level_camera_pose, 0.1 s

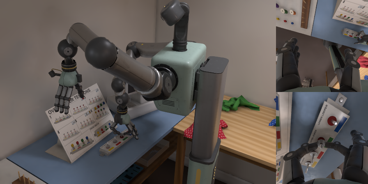R -73 1006 1539, 0 100 0, 100 0 -10, 18, tips 0 -20 129, 23 82 143, 0 15 130, -23 88 141. L -268 619 1195, 0 100 0, 40 0 92, 126, tips 0 76 145, 23 -74 147, 0 -74 147, -23 -74 147. Base. Camera 1047, 1 43 90, 100 -2 0
R482751635500600500600500490018t500500500i500500500m500500500r500500500 L433655549500600500540500592126t500500500i500500500m500500500r500500500 B500500500

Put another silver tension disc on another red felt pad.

R482753635499600500600501490003t500503499m500494497r500504498
